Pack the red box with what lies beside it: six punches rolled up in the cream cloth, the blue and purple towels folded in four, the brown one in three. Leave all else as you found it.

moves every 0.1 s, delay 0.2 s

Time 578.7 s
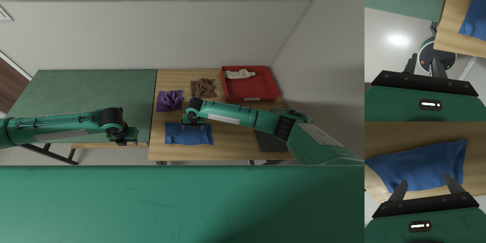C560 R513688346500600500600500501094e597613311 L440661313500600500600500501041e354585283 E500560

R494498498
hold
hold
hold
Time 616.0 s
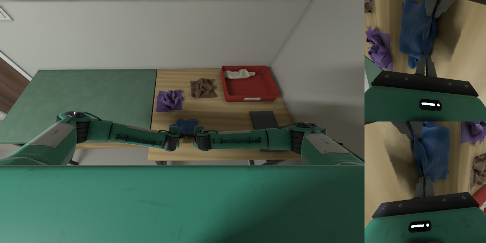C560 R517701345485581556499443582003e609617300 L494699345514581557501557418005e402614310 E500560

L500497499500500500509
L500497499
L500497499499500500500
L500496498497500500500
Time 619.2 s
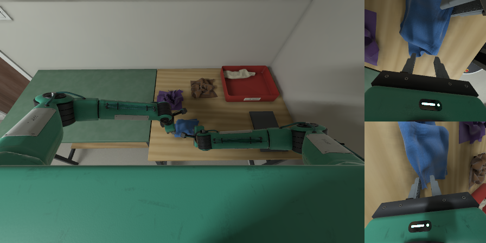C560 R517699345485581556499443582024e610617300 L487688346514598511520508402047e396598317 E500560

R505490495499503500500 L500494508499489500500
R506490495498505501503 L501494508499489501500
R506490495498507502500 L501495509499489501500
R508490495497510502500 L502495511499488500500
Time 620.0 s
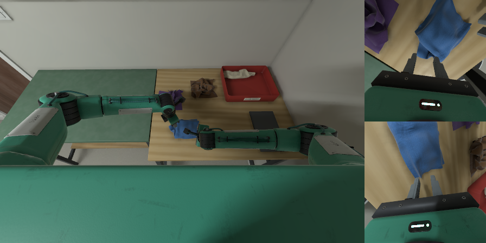C560 R523691341492584553515448584027e614615298 L488684355510599510553503415044e399599318 E500560

R512491500496513503500 L508499509498487500500
R512492500495513503503 L508500509498487501500
R512492501495512503500e505495501 L509501508499487501500
R513493502495513503500 L510501507499486500497
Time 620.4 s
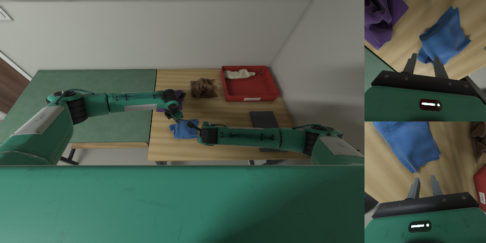C560 R528687341497588548534455583029e617615296 L491683360507599509567502426044e404599320 E500560

R513493503495513503500 L509502507498486500500
R513494503495513503500 L509502507498487500500
R513494504496513503500 L510503506499487501500
R513494504496513503503 L511504505499487501496
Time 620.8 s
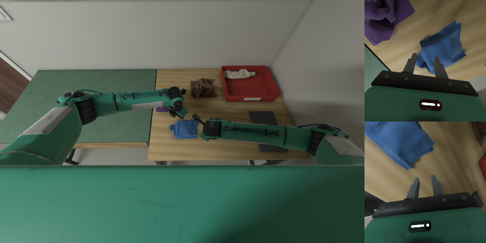C560 R533684342502591541551464578030e619613296 L495684363505600507581500441044e410602321 E500560

R514495505495513503500 L511504504498487500500
R514495506495514503500 L510504504498486500500
R512496506495514503500 L510504504499487500500
R512496506495513503500 L510504504499487501500e518502502
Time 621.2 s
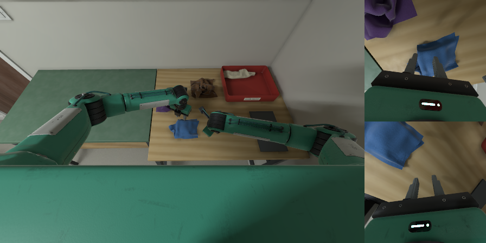C560 R539682345505594534567471569033e621612294 L499686366503600505591500458040e417604322 E500560

R512497506495513503500 L510505502499487501500
R512497507495513503503 L510505502499488500500
R512497507496512503500 L509505502498488500500
R512497507496513503500 L509505502498488500500
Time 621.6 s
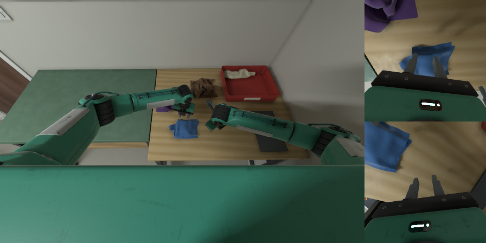C560 R545681348507596525581480556033e623611293 L504688367501600504597500477040e424606322 E500560

R511498508495513503500e500496503 L509505501499488500500
R510499508495512503500 L509504501499489500497
R509498508496512503500 L508504501499492500500
R509499507496512502500 L508505500500495500500
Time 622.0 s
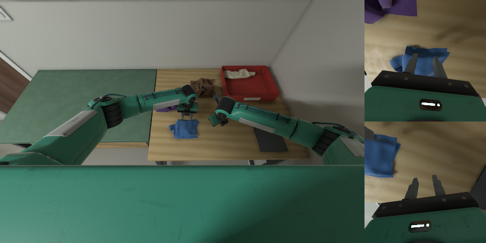C560 R550681352506598517590487541036e624610293 L508691369500600501600500494037e431608322 E500560

R508499508496511502500 L507505500500497500500
R507500508496511503503 L507504500
R507500509496511503500 L507504500
R507501508496510502500 L506504500
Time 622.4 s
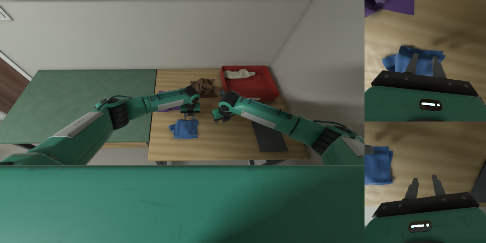C560 R554681355505599510597493525036e624610294 L512694369500600500600500501037e436609321 E500560

R506500508497510502500 L505503499
R506501508497510502500 L504503499
R505501508497509502500 L504503499
R504500507497508502500 L504502499
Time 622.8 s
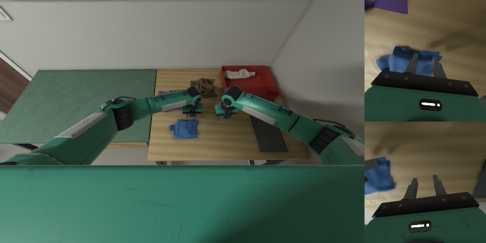C560 R557682359502600504599498510039e623610294 L514696369500600500600500501037e440610320 E500560

R502500504498505501500 L503500499
hold
hold
L498499499
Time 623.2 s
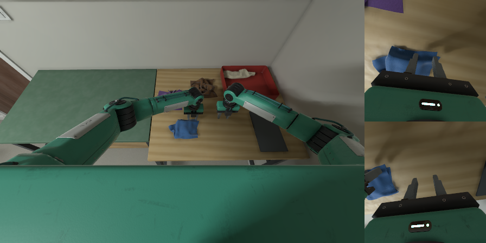C560 R559682362500600500600500500039e621611295 L516697369500600500600500501037e443611320 E500560

hold
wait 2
L498499499
hold
hold
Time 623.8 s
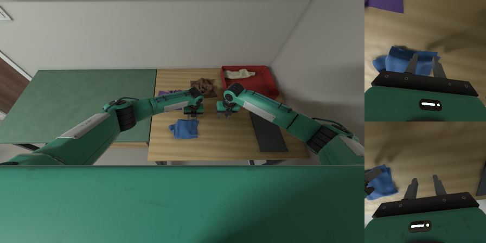C560 R559682362500600500600500501039e621611295 L516697370500600500600500501037e443611320 E500560

hold
L501503498
L502507497
L502510496
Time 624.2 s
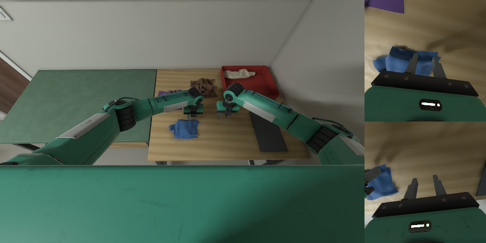C560 R559682362500600500600500501039e621611295 L516697370500600500600500501037e442611320 E500560

L502509496
L501505497501501501500
hold
L499499499500500500500
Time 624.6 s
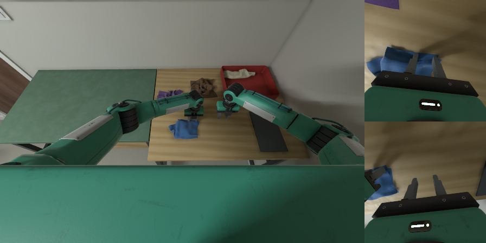C560 R559682362500600500600500501039e621611295 L517701368500600500600500501037e445612318 E500560

L499499499
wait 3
L499500499
hold
L499501499
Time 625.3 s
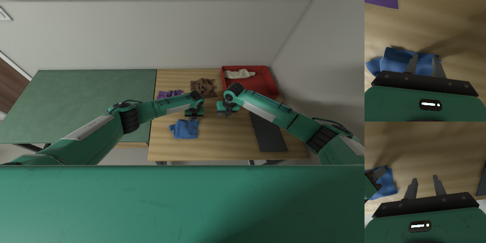C560 R559682362500600500600500501039e621611295 L517701368500600500600500501037e446612318 E500560

L499501499
L499501499
L499501499500500500493
L499501499
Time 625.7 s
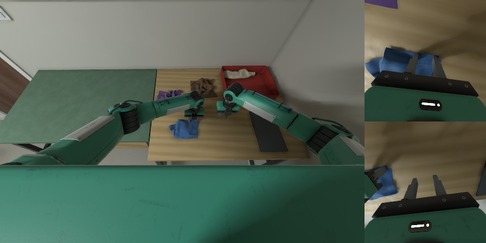C560 R559682362500600500600500501039e621611295 L517702368500600500600500501037e446613318 E500560

L499501499
hold
L499501499501500500494
hold
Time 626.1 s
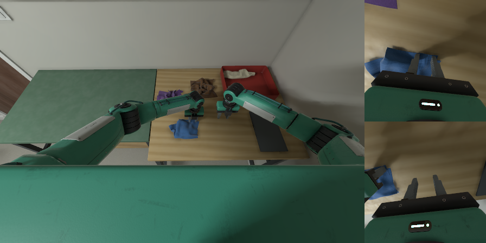C560 R559682362500600500600500501039e621611295 L517702369499600500600501501030e447613318 E500560

L499501498500500500494
hold
L499500498500500499493
hold
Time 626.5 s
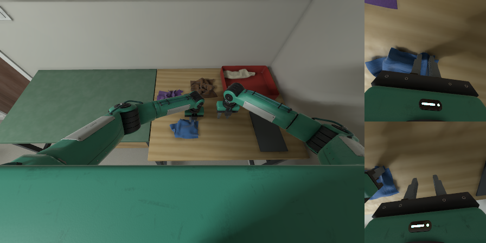C560 R559682362500600500600500501039e621611295 L517702369499600500600501501019e447613318 E500560

L499501499500500500496
hold
hold
hold
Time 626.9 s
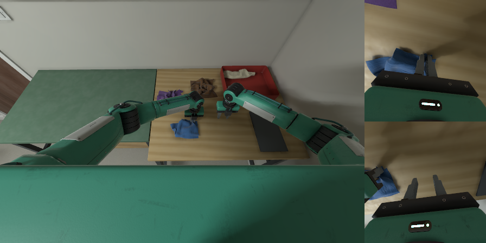C560 R559682362500600500600500501039e621611295 L518702369500600500600500501007e446613318 E500560

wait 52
L499499499
L499500499
L499500499500500500495
L499499498
hold
L498498499
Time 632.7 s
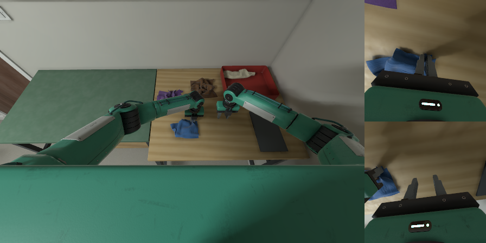C560 R559682362500600500600500501039e621611295 L517702369500600500600500501004e447613318 E500560

hold
L499498499
L499498499
hold
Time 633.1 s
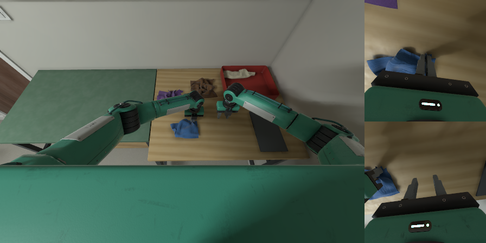C560 R559682362500600500600500501039e621611295 L517702368500600500600500501004e446613318 E500560

hold
hold
R495499499 L498494499
R492498499 L497488499
L495484499500500499500
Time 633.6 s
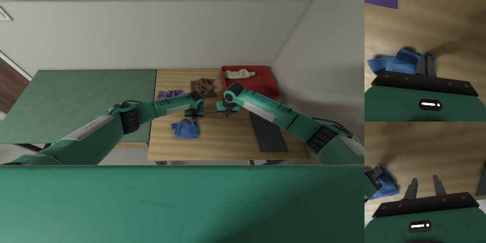C560 R559682362500600500600500501039e621611295 L517702369500600500600500501004e446613318 E500560

R497499499 L494482499
L492480499500500498500
R498499499 L489478499
R494499500 L484479499500500499500
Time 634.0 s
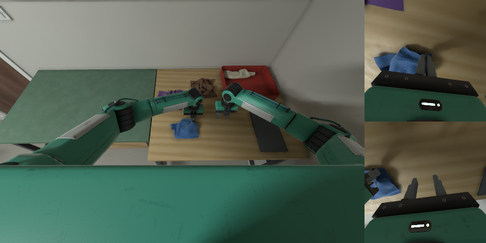C560 R557682362500600500600500501039e620611296 L516696369500600500600500501004e441611319 E500560

R488499500 L482480499500500499500
R484500500 L478482499500500498500e474492503
R482500500 L475484499e472492502
R482501500 L472488498500500499500e472495500
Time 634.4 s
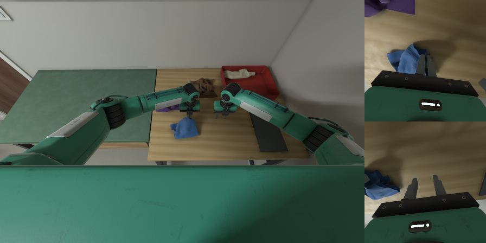C560 R555682362500600500600500501039e619612297 L511688368502600500600498501004e431609321 E500560

R481503500 L471491498500500499500e472497497
R481503501 L471494499500500498500e473497495
R479504501 L471498499
R479505501 L471501499500500499500
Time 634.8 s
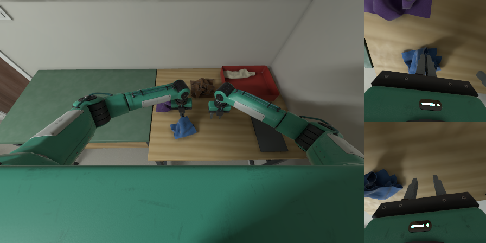C560 R547683362500600500600500501039e614614299 L499682368504600501600496501004e418606321 E500560

R479505501 L473503498500500499500
R480505501 L475505498499500498500
R480506501 L477507498
R481507501 L479508499500500499500
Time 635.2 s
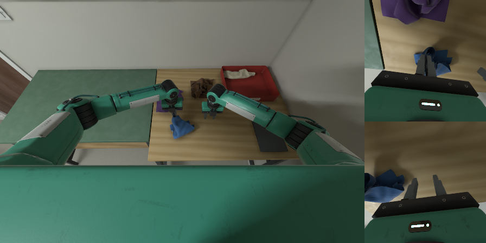C560 R538686363500600500600500501039e607617302 L487683368506600501600494501004e407606317 E500560

R482506501 L483507499
R483506500 L485507499
R484506500 L489506499500500499500
R487506500 L493503499
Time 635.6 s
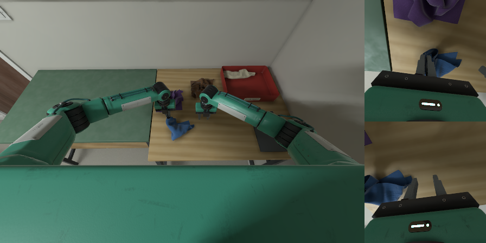C560 R531689364500600500600500501039e600619304 L478686368508600500600492501004e401607314 E500560

R488505501
R490504501
R491503500
hold
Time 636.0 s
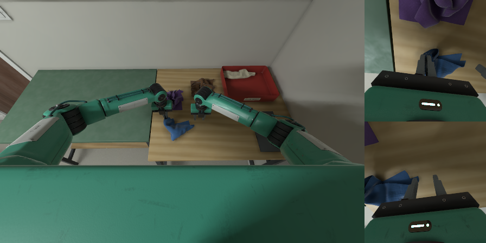C560 R525692365500600500600500501039e595621305 L475688368509600500600491501004e399608313 E500560

R499500499
hold
hold
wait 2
L501499499
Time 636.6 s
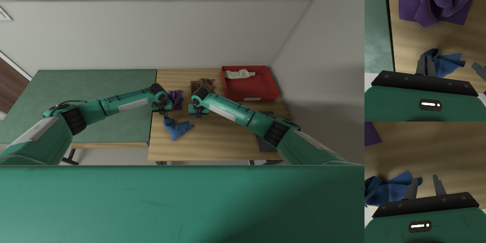C560 R522693365500600500600500501039e592621306 L475688368509600500600491501004e399607313 E500560

hold
L501499499
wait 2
R504498498 L502495495
R508497498 L504491491500500501500e499496503
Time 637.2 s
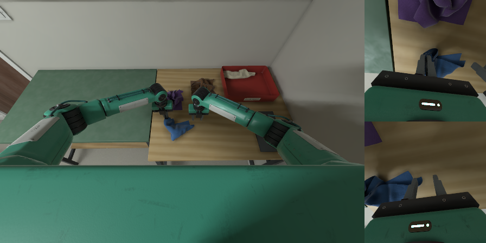C560 R522693365500600500600500501039e592621306 L476688368509600500600491501004e399608313 E500560

R511496498 L507489487e499495503
R513496497 L509488483500500501500
R515496496e513495498 L510489479500500501500
R517496496 L511490477500500501500
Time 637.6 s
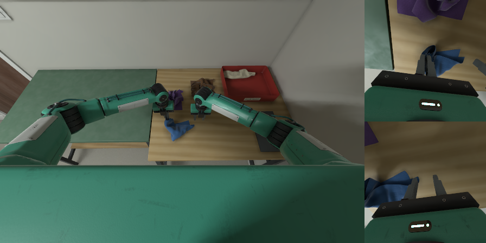C560 R526692364500600500600500501039e595621305 L478685364508600500600492501004e398606313 E500560

R518495497 L512493474500500502500
R519494497 L512497472
R519494496 L513501471500500502500
R518494496 L512504472
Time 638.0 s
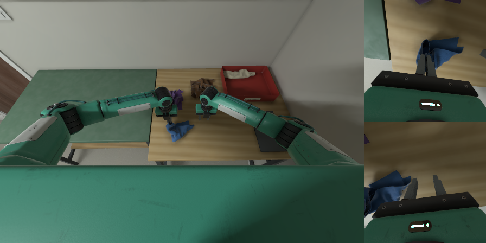C560 R533690363500600500600500501039e601619304 L482681354506600501600494501004e398606313 E500560

R518495496 L512508472500500501500
R517495497 L511511473499500502500e508508498
R516495497 L510512474e509507499
R514496498 L509511477500501501500
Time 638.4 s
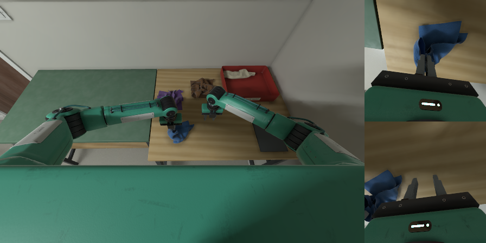C560 R541688362500600500600500501039e608617301 L487684343503600500600497502004e399610311 E500560

R511496498 L508512479500500501500
R508497498 L507512482500500501500
R505498498500499500500 L505511485
L503508488500500501510
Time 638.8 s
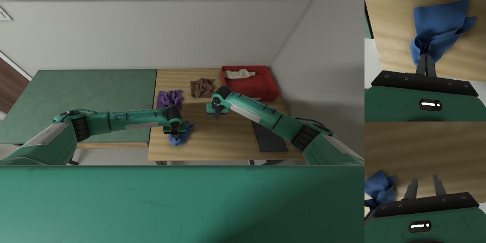C560 R546687362500600500600500501039e612616299 L491689333501600500600499502004e402614310 E500560

L501503493500500501508
L500498497500500500510
L500496499
L500495500500500500512
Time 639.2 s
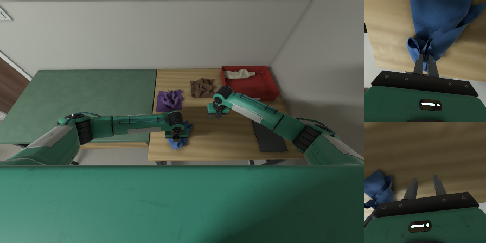C560 R547687362500600500600500502039e613615298 L493692330500600500600500501014e404616308 E500560

L500495499
L500495499
L500493500501499500500
L500489501501498500500
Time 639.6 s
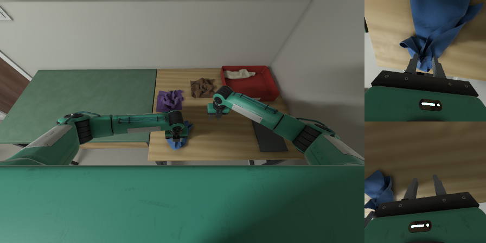C560 R547687362500600500600500502039e613615298 L493690329500600500600500501036e404616309 E500560

L501487503500498500500
L503486506500497500500
L504486510500497500500
L505486514500496500500
